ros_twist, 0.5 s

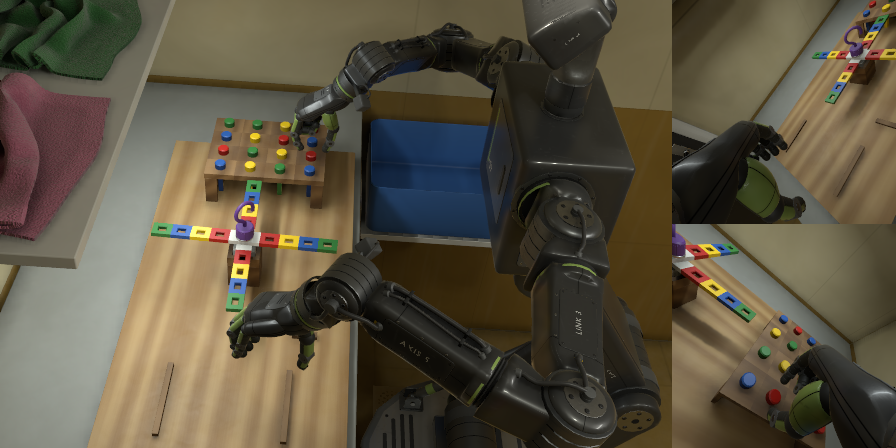R 413 -264 122, 1 1 -100, 100 0 1, 21, tips 15 21 125, 15 72 125, 6 43 74, -10 40 66, -21 39 59. L 437 354 231, 0 2 -100, -90 44 1, 66, tips 15 -6 124, 21 -87 125, 4 -87 125, -13 -87 121, -27 -87 110. Base. Camera 388 1103 1161, -2 -74 -67, -100 -3 6

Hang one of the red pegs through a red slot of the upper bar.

right_twist: {linear: {x: 0.004, y: -0.002, z: -0.018}, angular: {x: 0.00, y: 0.00, z: 0.00}}
right_gripper: {position: 0.021}
right_thumb: {thumb_x: 0.000, thumb_y: 0.000, thumb_z: 0.000}
right_index: {index_x: 0.000, index_y: 0.000, index_z: 0.000}
right_middle: {middle_x: 0.000, middle_y: 0.000, middle_z: 0.000}
right_ring: {ring_x: 0.000, ring_y: 0.000, ring_z: 0.000}
right_little: {little_x: 0.000, little_y: 0.000, little_z: 0.000}
left_twist: {linear: {x: 0.000, y: 0.000, z: 0.000}, angular: {x: 0.00, y: 0.00, z: 0.00}}
left_gripper: {position: 0.066}
left_thumb: {thumb_x: 0.000, thumb_y: 0.000, thumb_z: 0.000}
left_index: {index_x: 0.000, index_y: 0.000, index_z: 0.000}
left_middle: {middle_x: 0.000, middle_y: 0.000, middle_z: 0.000}
left_ring: {ring_x: 0.000, ring_y: 0.000, ring_z: 0.000}
left_little: {little_x: 0.000, little_y: 0.000, little_z: 0.000}
cmd_vel: {linear: {x: 0.000, y: 0.000}, angular: {z: 0.000}}
